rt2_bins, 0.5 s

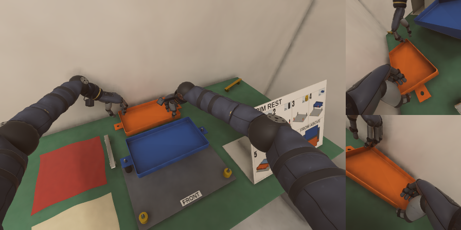R 704 44 61, 0 0 -100, 87 50 0, 30, tips 15 24 124, 21 70 125, 4 70 125, -12 69 122, -28 71 109. L 680 305 62, 0 0 -100, -49 87 0, 30, tips 15 -24 124, 21 -69 126, 4 -69 126, -13 -70 122, -27 -71 109. Base. Head 3 45. Camera 131 5 616, 71 4 -71, 5 -100 0

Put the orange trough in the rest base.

0 128 127 102 128 128 126 213 128 133 128 128 123 128 128 121 128 128 120 128 128 122 128 129 127 102 128 127 127 220 127 123 128 128 136 128 128 136 128 128 135 128 128 135 128 128 128 128 128 128
